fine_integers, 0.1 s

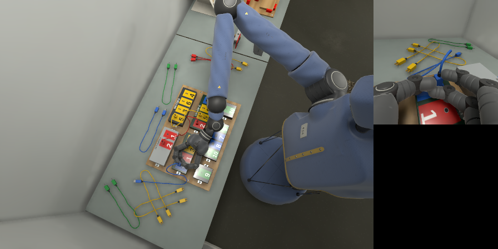R 718 108 919, 61 67 -43, 76 -65 5, 0, tips 0 -10 158, 15 18 165, -15 -3 157. Base. Camera 624 265 2005, 6 -32 -95, -100 -5 -5
71752,10808,91862,-21270,-10130,-13821,0,0,-1022,15760,1517,1828,16505,-1517,-252,15671,0,0,0

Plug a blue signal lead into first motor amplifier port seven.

71739,10719,91248,-21304,-10154,-13768,0,0,631,14626,1517,-602,15000,-1517,-1160,15113,-4,-5,-5
